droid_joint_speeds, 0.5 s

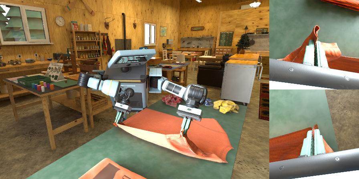R joints 138 1 -106 107 73 -97 135, 480 2 866, 53 -30 -79, -49 -87 0, 4. L joints 107 51 -48 72 81 -76 -16, 701 390 954, 54 -32 -78, -50 -87 1, 4. Torso joints 314. Base. Camera 1402 252 1374, -95 -13 -29, -14 99 -2

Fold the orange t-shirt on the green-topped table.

[-0.03, 0.04, -0.04, -0.03, -0.05, 0.04, -0.04, 0.99, 0.05, -0.17, -0.04, -0.21, -0.07, 0.02, -0.06, 0.98, 0.000, 0.000, 0.000, 0.000]
